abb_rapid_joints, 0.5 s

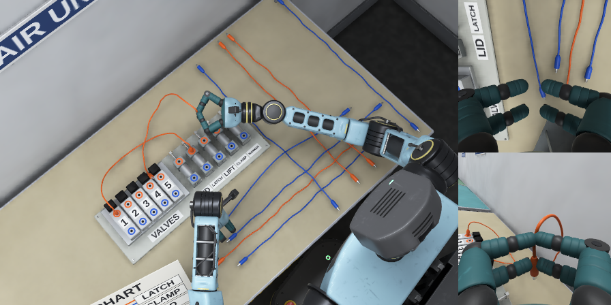R joints 27 19 -32 82 100 -13 1, 660 -39 234, 76 64 4, 60 -74 31, 0, tips 19 -5 107, 19 6 109, -19 9 107, -19 -10 107. L joints 40 34 -53 104 53 -102 44, 441 139 93, 0 -2 -100, -99 15 0, 13, tips 19 15 109, 19 -15 109, -19 -15 109, -19 14 109. Torso joints 811. Base. Camera 133 335 1703, 24 -22 -94, -77 -64 -4
T_ROB_R: MoveAbsJ [27.0,18.6,-32.0,82.4,100.4,-13.4,1.5], vmax, fine, tool0;
T_ROB_R: g_MoveTo 0.0;
T_ROB_R: Set_thumb [18.6,-4.7,107.0];
T_ROB_R: Set_index [18.6,6.2,108.6];
T_ROB_R: Set_middle [-18.6,9.4,107.2];
T_ROB_R: Set_ring [-18.6,-10.5,107.3];
T_ROB_L: MoveAbsJ [40.4,33.7,-52.7,104.4,52.8,-101.5,44.5], vmax, fine, tool0;
T_ROB_L: g_MoveTo 13.2;
T_ROB_L: Set_thumb [18.6,14.6,108.7];
T_ROB_L: Set_index [18.6,-14.8,108.8];
T_ROB_L: Set_middle [-18.6,-14.6,109.2];
T_ROB_L: Set_ring [-18.6,14.3,109.0];
Set_torso [810.7];
Set_base [0.0,0.0,0.0];

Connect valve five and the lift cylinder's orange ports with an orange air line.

T_ROB_R: MoveAbsJ [44.5,30.9,-37.0,87.2,93.0,-39.4,27.2], vmax, fine, tool0;
T_ROB_R: Set_thumb [18.6,6.1,97.3];
T_ROB_R: Set_index [18.6,-11.9,90.3];
T_ROB_R: Set_middle [-18.6,-6.7,92.5];
T_ROB_R: Set_ring [-18.6,6.4,92.0];
T_ROB_L: MoveAbsJ [40.4,33.7,-52.7,104.5,52.8,-101.5,44.5], vmax, fine, tool0;
T_ROB_L: g_MoveTo 13.5;
T_ROB_L: Set_thumb [18.6,15.3,108.9];
T_ROB_L: Set_index [18.6,-14.7,108.9];
T_ROB_L: Set_middle [-18.6,-15.0,108.4];
T_ROB_L: Set_ring [-18.6,14.5,108.6];
Set_base [-0.2,0.0,0.0];
